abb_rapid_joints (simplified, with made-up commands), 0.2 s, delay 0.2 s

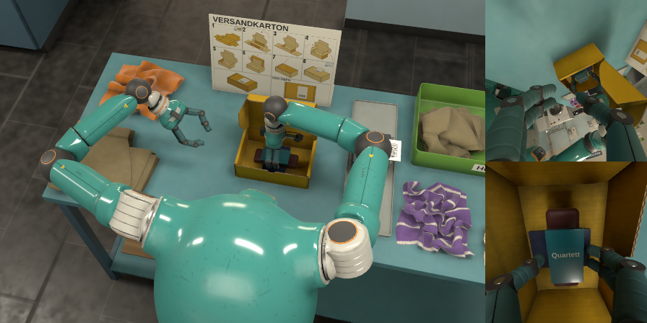R joints 84 28 -75 85 -101 85 73, 457 -2 851, -1 -1 -100, -100 0 1, 62, tips 0 -40 145, 12 39 146, -12 39 147. L joints 38 72 -23 108 -65 72 2, 411 212 968, 0 -71 -70, 86 -36 36, 29, tips 0 24 145, 12 -23 146, -12 -23 146. Torso joints 478. Base. Camera -466 -176 2287, 52 16 -84, 22 -97 -5
T_ROB_R: MoveAbsJ [84.3,28.0,-74.9,84.8,-100.6,84.7,73.4], v10, fine, tool0;
T_ROB_R: g_MoveTo 62.3;
T_ROB_R: Set_thumb [0.0,-40.4,145.3];
T_ROB_R: Set_index [11.5,38.8,146.4];
T_ROB_R: Set_middle [-11.5,39.1,146.5];
T_ROB_L: MoveAbsJ [37.9,71.6,-23.3,107.7,-65.4,72.4,1.9], v10, fine, tool0;
T_ROB_L: g_MoveTo 29.4;
T_ROB_L: Set_thumb [0.0,23.7,145.2];
T_ROB_L: Set_index [11.5,-22.9,146.3];
T_ROB_L: Set_middle [-11.5,-22.7,146.2];
Set_torso [477.7];
Set_base [0.0,0.0,0.0];

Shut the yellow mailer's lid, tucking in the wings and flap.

T_ROB_R: MoveAbsJ [86.2,30.5,-73.2,88.6,-98.4,87.2,74.9], v150, fine, tool0;
T_ROB_R: g_MoveTo 62.4;
T_ROB_R: Set_thumb [0.0,-40.9,145.3];
T_ROB_R: Set_index [11.5,39.4,146.4];
T_ROB_R: Set_middle [-11.5,39.5,146.6];
T_ROB_L: MoveAbsJ [37.9,71.6,-23.3,107.8,-65.5,72.4,1.9], v10, fine, tool0;
T_ROB_L: Set_thumb [0.0,23.3,145.1];
T_ROB_L: Set_index [11.5,-22.2,146.2];
T_ROB_L: Set_middle [-11.5,-22.1,146.1];
Set_base [0.1,0.0,0.0];
